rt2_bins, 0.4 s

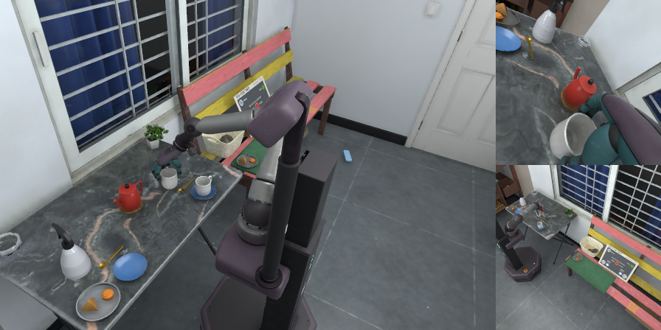R 473 -22 871, -1 -1 -100, 69 72 -1, 59, tips 15 9 125, 23 82 125, 6 83 125, -10 43 56, -22 42 51. Base. Camera -242 782 1771, 33 -71 -62, -88 -46 7

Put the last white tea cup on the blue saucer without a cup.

0 129 202 120 129 129 86 139 128 128 128 128 128 128 128 128 128 128 128 128 128 128 128 128 128 128
